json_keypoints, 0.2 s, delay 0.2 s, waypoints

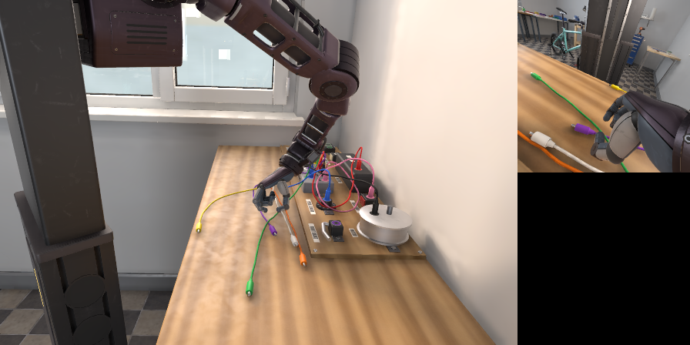R 314 -109 36, -24 -37 -90, -84 55 0, 11, tips 14 23 91, 15 56 91, 5 36 62, -9 34 56, -18 33 50. Base. Camera -185 -641 420, 60 71 -36, 77 -64 3
{"arm": {"points": [342.4, -65.6, 144.2, 327.0, -117.9, 36.2, 301.0, -101.0, 36.2], "thumb": [14.0, 22.6, 90.8], "index": [14.5, 56.0, 91.3], "middle": [5.2, 36.4, 62.5], "ring": [-8.5, 34.1, 55.5], "little": [-18.0, 33.1, 49.6]}, "base": [0.0, 0.0, 0.000]}

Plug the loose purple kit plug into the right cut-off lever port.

{"arm": {"points": [333.5, -80.7, 128.9, 318.7, -133.3, 20.8, 291.6, -115.7, 20.8], "thumb": [13.9, 22.6, 90.8], "index": [14.2, 57.5, 91.3], "middle": [5.1, 36.7, 63.5], "ring": [-8.5, 34.0, 55.6], "little": [-17.5, 33.2, 49.0]}, "base": [-0.1, -0.3, 0.000]}
